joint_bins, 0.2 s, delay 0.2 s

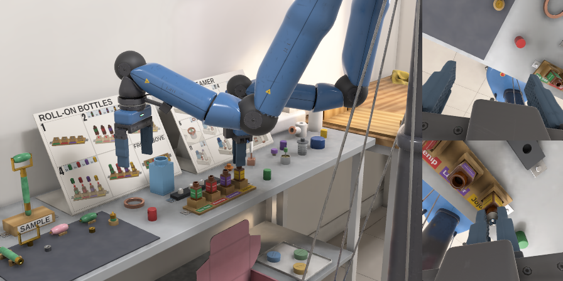R joints -27 0 99 0 -99 -17, 401 -55 90, 1 0 -100, 69 -72 0, 14. L joints 12 18 97 0 -115 -12, 521 309 207, 0 0 -100, 0 -100 0, 94. Torso joints 818. Base. Camera -252 1427 681, 43 -85 -31, -90 -45 -1

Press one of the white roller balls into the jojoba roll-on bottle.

128 129 128 128 127 128 0 128 128 128 128 128 128 255 128 128 128 128
